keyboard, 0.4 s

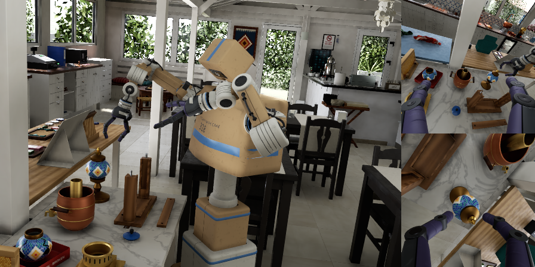R -364 466 1802, -28 96 -7, -80 -28 -53, 50, tips 0 -34 146, 0 33 146. L -106 261 1375, -86 40 32, 17 -35 92, 126, tips 0 75 146, 0 -74 147. Base. Camera 792, 2 22 97, 100 -8 0

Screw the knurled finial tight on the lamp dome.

R> d3 r1 s1 q1 j1
